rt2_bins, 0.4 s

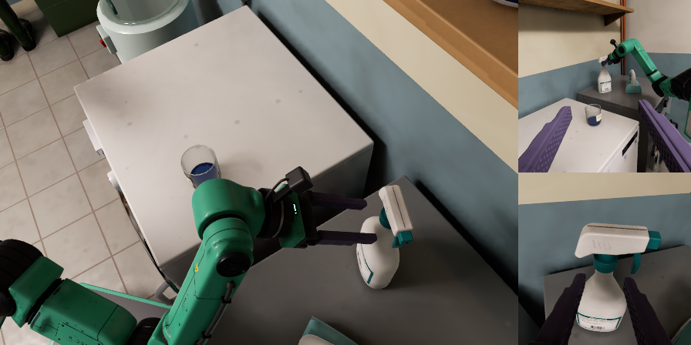R 276 -710 220, 33 -81 -50, -93 -38 0, 46. L 408 72 312, -15 -99 -7, -99 15 4, 80. Camera -2 -684 826, 47 21 -86, 25 -96 -10

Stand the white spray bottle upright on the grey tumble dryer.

0 114 163 162 128 128 128 109 128 128 128 128 128 128 0
